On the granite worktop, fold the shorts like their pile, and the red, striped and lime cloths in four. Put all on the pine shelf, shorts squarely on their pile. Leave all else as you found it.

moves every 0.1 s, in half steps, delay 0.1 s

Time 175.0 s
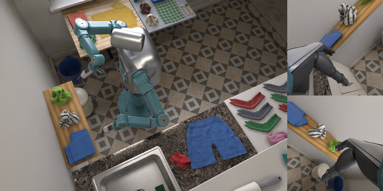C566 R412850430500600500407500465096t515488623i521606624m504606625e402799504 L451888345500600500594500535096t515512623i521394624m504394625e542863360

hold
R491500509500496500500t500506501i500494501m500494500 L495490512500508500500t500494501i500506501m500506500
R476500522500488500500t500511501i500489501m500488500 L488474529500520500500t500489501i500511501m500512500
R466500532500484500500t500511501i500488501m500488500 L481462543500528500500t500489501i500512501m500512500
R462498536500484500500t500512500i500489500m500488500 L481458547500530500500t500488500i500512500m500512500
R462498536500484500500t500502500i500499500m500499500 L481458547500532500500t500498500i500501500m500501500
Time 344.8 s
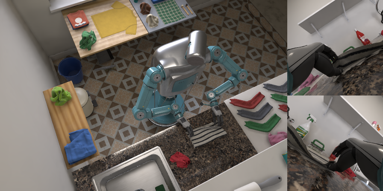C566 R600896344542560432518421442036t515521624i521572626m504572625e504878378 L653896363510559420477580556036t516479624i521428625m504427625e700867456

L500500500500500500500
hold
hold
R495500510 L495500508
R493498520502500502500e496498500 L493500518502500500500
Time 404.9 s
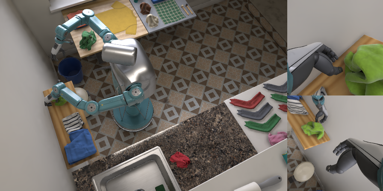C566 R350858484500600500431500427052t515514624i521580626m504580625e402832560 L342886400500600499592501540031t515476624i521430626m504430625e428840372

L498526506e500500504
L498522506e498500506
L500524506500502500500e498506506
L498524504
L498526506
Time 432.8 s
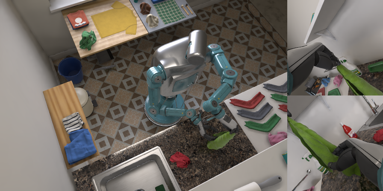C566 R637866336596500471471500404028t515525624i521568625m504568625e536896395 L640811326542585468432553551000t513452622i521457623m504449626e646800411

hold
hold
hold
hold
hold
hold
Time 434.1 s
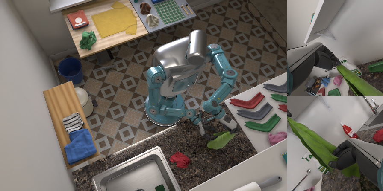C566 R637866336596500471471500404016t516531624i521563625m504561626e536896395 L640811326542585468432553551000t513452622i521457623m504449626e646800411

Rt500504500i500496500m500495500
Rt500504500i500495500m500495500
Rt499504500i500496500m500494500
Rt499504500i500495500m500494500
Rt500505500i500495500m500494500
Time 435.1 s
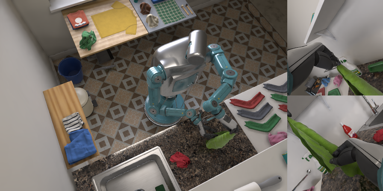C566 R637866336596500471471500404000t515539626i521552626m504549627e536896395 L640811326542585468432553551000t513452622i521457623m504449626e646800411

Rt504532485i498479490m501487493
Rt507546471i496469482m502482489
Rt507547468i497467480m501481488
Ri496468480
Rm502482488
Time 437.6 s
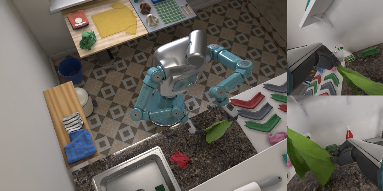C566 R609859342582557497507484402000t513544624i522548625m504549626e500864370 L643819349520595475424531556000t512451622i521457623m504449626e669789424

R471470512498486532500 L505514538505500512500e526480530
R473466512498486530500i496470481 L507512539505500512500e528486528
R475464512496484530500 L507514539505500512500e530490528
R477460513496484532500 L507512539505502512500e528486532
R481458515498484532500 L507514541505502512500e530492530
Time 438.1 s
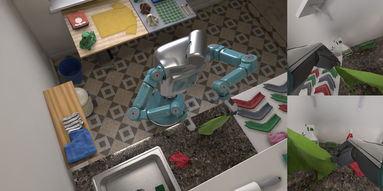C566 R602851345563577504524485404000t513544624i521548625m504549626e498849365 L645822359510597478421521558000t512451622i521457623m504449626e677785431

R487458517498486530500 L507512541505500512500e530500524
R491456517496486530500 L507512539505500512500
R495456520496486532500 L507514539505502512500
R497454522496484532500 L507514539505502510500
R499454522498484532500 L507512539505500510500
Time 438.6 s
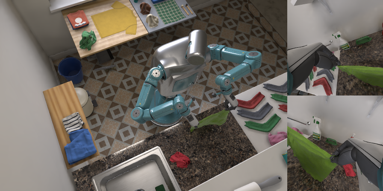C566 R598840350539592508540491409000t513544624i521548625m504549626e507836358 L646826370499598482420510559000t512451622i521457623m504449626e685787437

R499452520498486532500 L507512539505500512500
R501450522496486530500 L507514539505500512500
R503452522496486528500e545434493 L510514537505502510500
R501470514497490520500t509544470e526452498 L506508524504500506500
hold
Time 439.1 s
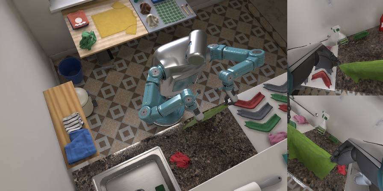C566 R598830356516598509551499414000t513544624i521548625m504549626e517824356 L647829379490598486420501560000t513451622i521457623m504449626e691789442

hold
R496500496
L504500500
hold
hold
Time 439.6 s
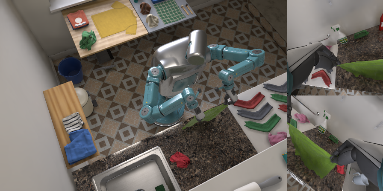C566 R598829356514599508552500415000t513544624i521548625m504549626e519821356 L647829379490598486420500560000t513451622i521457623m504449626e691790443

hold
hold
hold
hold
hold
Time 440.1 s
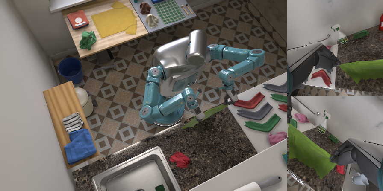C566 R598829356514599508552500415000t513544624i521548625m504549626e519821356 L647829379490598486420500560000t513451622i521457623m504449626e691790443

hold
hold
hold
hold
hold
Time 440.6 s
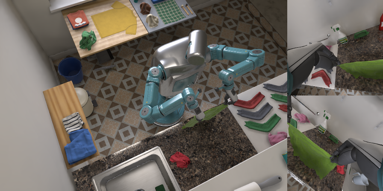C566 R598829356514599508552500415000t513543624i521548625m504549626e519821356 L647829379490598486420500560000t513451622i521457623m504449626e691790443

hold
hold
hold
hold
hold
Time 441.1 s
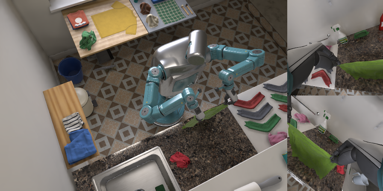C566 R598829356514599508552500415000t513543624i521548625m504549626e519821356 L647829379490598486420500560000t513451622i521457623m504449626e691790443

hold
hold
hold
hold
hold
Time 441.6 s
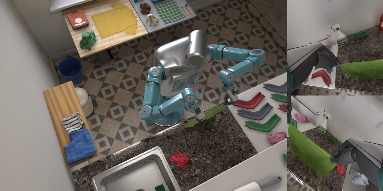C566 R598829356514599508552500415000t513543624i521548625m504549626e519821356 L647829379490598486420500560000t513451622i521457623m504449626e691790443

hold
hold
hold
hold
hold
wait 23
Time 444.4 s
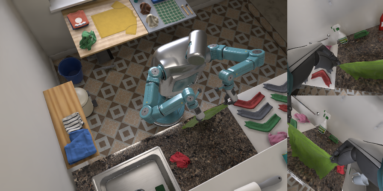C566 R598829356514599508552500415000t513543624i521548625m504549626e519821356 L647829379490598486420500560000t513451622i521457623m504449626e691790443

hold
hold
hold
hold
hold
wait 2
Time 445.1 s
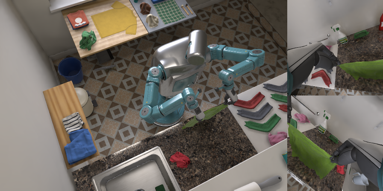C566 R598829356514599508552500415000t512543624i521547625m504549626e519821356 L647829379490598486420500560000t513451622i521457623m504449626e691790443

hold
hold
hold
hold
hold
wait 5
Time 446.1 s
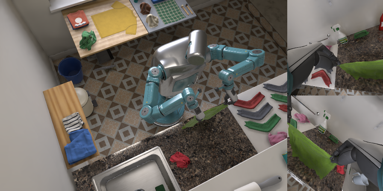C566 R598829356514599508552500415000t512543624i521548625m504549626e519821356 L647829379490598486420500560000t513451622i521457623m504449626e691790443

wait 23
Li496526483
hold
hold
hold
Li496526482
hold
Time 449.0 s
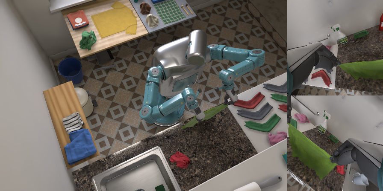C566 R598829356514599508552500415000t512543624i521547625m504549626e519821356 L647829379490598486420500560000t513451622i521457623m504449626e691790443

hold
hold
hold
hold
hold
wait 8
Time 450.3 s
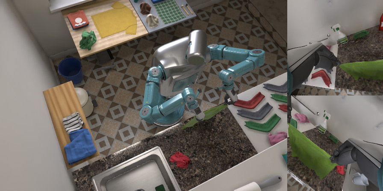C566 R598829356514599508552500415000t512543624i521547624m504549626e519821356 L647829379490598486420500560000t513451622i521457623m504449626e691790443

R486508527504500500500e480488505 L488508529504508502500
R472516556508500503500e463472512 L474516560506512506500e515498523
R465522572510500503500e459472513 L467522576507512509500e516498525
R465528574512500505500e469488508 L467526576507510509500
R468540566514498507500e482502505 L469538568509508509500
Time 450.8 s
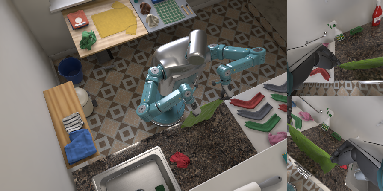C566 R592833370511598514552506415000t512543624i521547624m504549627e512816358 L640833393483598491425493566000t513451622i521457623m504449626e694789447

R472552556514498507500 L476550559511504511500
R482568537510500505500 L486566537
R491582515506500502500t510545470 L495578516
R498590502 L500588502502502500500
R500590498 L502590498
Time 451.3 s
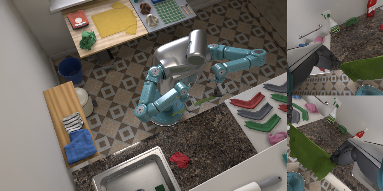C566 R588851378507598520553514416000t512543624i521547624m504549627e509824358 L636851401478598496427486567000t513451622i521457623m504449626e697796444

R500588494 L504588494
R505586486 L507586488500500500500e504544476
R512578469 L516578469e505544482
R521570451 L523568451
R526562440 L530560440
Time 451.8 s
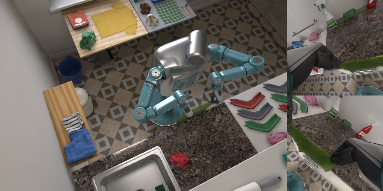C566 R590869373507598521553514416000t512543624i521547624m504549627e507835358 L638869397478597497427486567000t513451622i521457623m504449626e698805439

R528558436 L532556438
R528554434 L532552434
R529550432 L535548432e499526490
R531544428 L537542428
R533536426 L537536426
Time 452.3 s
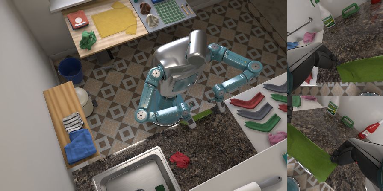C566 R599883355507597521553514416000t512543624i521547624m504549627e509843359 L647883378478597497427485567000t513451622i521457623m504449626e699816436

R533528422 L539526422498500498500
R535518420496502496500 L539516420
R536510418 L540508418496500496500
R534508418494502496500 L540506418494500496500e480508475
R534506416 L540504418494500496500e476502472
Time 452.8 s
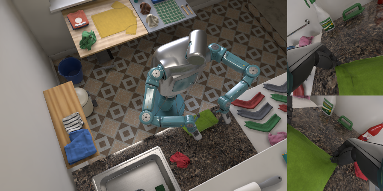C566 R608887335509598520553512416000t512543624i521547624m504549627e518846357 L656888359479598495426487567000t513451622i521457623m504449626e695820431

R534506416494502498500 L540504418496498494500
R536502418492502495500 L542500419494498494500
R536502418492502495500 L541500421494500494500
R534502418492502495500 L539500420492500493500
R534502418490502493500 L540500418493498491500
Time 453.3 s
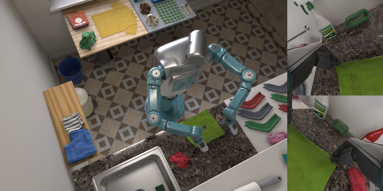C566 R617888317511598516553508415000t512543624i521547624m504549627e529845356 L665888340483598492426492566000t513451622i521457623m504449626e690823425

R534500418490502493500 L540498418493498489500e450516463
R531500422490504495500 L537496424493498491500e447514460
R519500449 L525498452
R505502478494502498500 L513500481496500496500
hold
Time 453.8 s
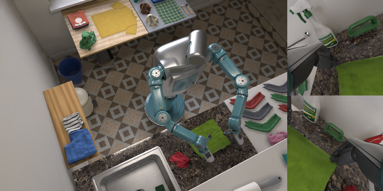C566 R624887300515598510552501414000t512543624i521547624m504549627e544843357 L672888323488598488424499565000t513451622i521457623m504449626e678827416

L502498500
R496504496
hold
R489494509496500498500 L495488514496502496500
R480482527490500493500e440502492 L484476531493504489500
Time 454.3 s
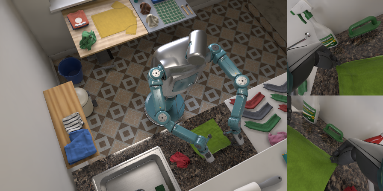C566 R624887301515598508552499414000t512543624i521547624m504549627e542844357 L672887324489598486425501566000t513451622i521457623m504449626e679826417

R473476540487502491500e422502493 L477468545489506487500
R471478546485502491500 L477470551487506485500
R473482548483502489500 L479474551485510483500
R473486548479504487500 L479480551483514483500
R471488548477504484500 L477486549481516481500e528482528
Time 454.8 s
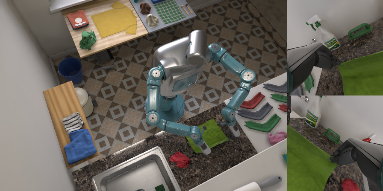C566 R618881312524597493550482415000t512543624i521546624m504549626e524846356 L666880336500597474431518570000t513450622i521457623m504449626e689819425

R471492546477504484500 L479490549479516481500e524486526
R473502546477506484500 L479500549479516481500e521498521
R473512548475506484500 L481510549477516482500e521512519
R473522550475506482500 L481520551475516482500e521522517
R473528550475504482500 L479526551475514484500e515532511
